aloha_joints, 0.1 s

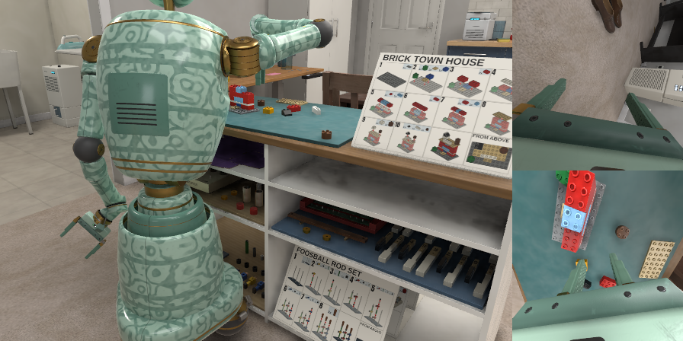R joints 123 47 -95 109 139 -113 15, 515 -207 906, 0 0 -100, 99 -10 -1, 43. L joints -15 0 3 63 114 81 17, 18 392 362, -43 63 -64, -4 70 72, 110. Torso joints 161. Base. Camera -1089 -561 1148, 91 21 -36, 22 -97 -1
[-0.256, 0.008, 0.056, 1.099, 1.998, 1.414, 0.300, 1.00, 2.143, 0.813, -1.653, 1.905, 2.429, -1.974, 0.267, 0.39, 0.161, 0.000, 0.000, 0.000]

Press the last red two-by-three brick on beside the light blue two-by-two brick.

[-0.255, 0.008, 0.056, 1.098, 1.998, 1.413, 0.299, 1.00, 2.097, 0.894, -1.620, 1.933, 2.408, -2.014, 0.083, 0.39, 0.161, 0.000, 0.000, 0.000]
